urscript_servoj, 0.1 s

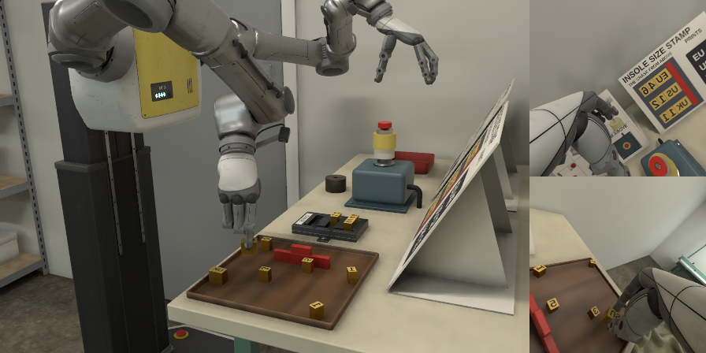R joints 94 52 -113 123 -115 88 -22, 465 -250 81, 0 0 -100, 44 -90 0, 5, tips 16 35 134, 17 64 136, 7 48 72, -11 45 63. L joints 48 64 -26 131 58 -99 61, 593 283 303, 0 0 -100, -100 0 0, 104, tips 9 10 133, 25 -112 135, 6 -113 135, -11 -113 131. Torso joints 700. Base. Camera 902 -974 435, -46 84 -28, 88 47 -4
servoj([1.6403, 0.9119, -1.9636, 2.1480, -2.0028, 1.5321, -0.3817]) # right
rq_move(243) # right
set_thumb([0.016, 0.035, 0.134]) # right
set_index([0.017, 0.064, 0.136]) # right
set_middle([0.007, 0.048, 0.072]) # right
set_ring([-0.011, 0.045, 0.063]) # right
servoj([0.8382, 1.1150, -0.4559, 2.2910, 1.0202, -1.7193, 1.0658]) # left
rq_move(0) # left
set_thumb([0.009, 0.010, 0.133]) # left
set_index([0.025, -0.112, 0.135]) # left
set_middle([0.006, -0.113, 0.135]) # left
set_ring([-0.011, -0.113, 0.131]) # left
set_torso([0.700])
set_base([0.000, 0.000, 0.0000])

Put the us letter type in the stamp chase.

servoj([1.5957, 0.7544, -1.8541, 1.9159, -1.7129, 1.6465, -0.1349]) # right
rq_move(255) # right
set_thumb([0.017, 0.048, 0.130]) # right
set_index([0.019, 0.051, 0.131]) # right
set_middle([0.007, 0.048, 0.069]) # right
set_ring([-0.011, 0.046, 0.061]) # right
servoj([0.8416, 1.1171, -0.4511, 2.2928, 1.0273, -1.7221, 1.0673]) # left
set_torso([0.698])
set_base([0.000, 0.000, 0.0002])
